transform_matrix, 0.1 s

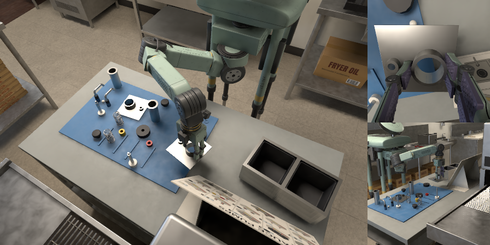R 659 47 1019, 0 0 -100, 22 98 0, 49. Base. Camera 1031 275 1774, -49 -33 -81, -50 86 -5
matrix: -0.976 0.218 -0.001 0.659 0.218 0.976 -0.003 0.047 0.001 -0.003 -1.000 1.019; gripper: 0.049
base: 0.000 0.000 0.000

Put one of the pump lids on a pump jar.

matrix: -0.927 0.376 -0.002 0.647 0.376 0.927 -0.003 0.089 0.001 -0.003 -1.000 1.036; gripper: 0.040
